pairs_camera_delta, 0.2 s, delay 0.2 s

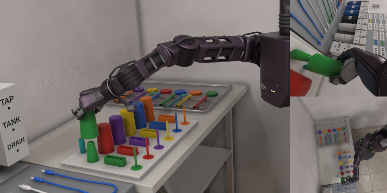R -185 54 1199, -35 43 83, -86 21 -47, 43, tips 13 8 105, 20 64 105, 5 63 105, -9 36 47, -18 35 43. Base. Camera 555, -9 -95 -29

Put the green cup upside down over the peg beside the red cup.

position x=+1 y=+13 z=-6 rotation rx=+2.4 ry=-1.1 rz=-0.7 grip=-15 thumb thumb_x=+0 thumb_y=+14 thumb_z=-1 index index_x=+0 index_y=-8 index_z=-1 middle middle_x=+0 middle_y=-6 middle_z=-1 ring ring_x=+0 ring_y=+0 ring_z=+0 little little_x=+0 little_y=+0 little_z=+0 | base forward=+0 left=+0 turn_left=+0.0
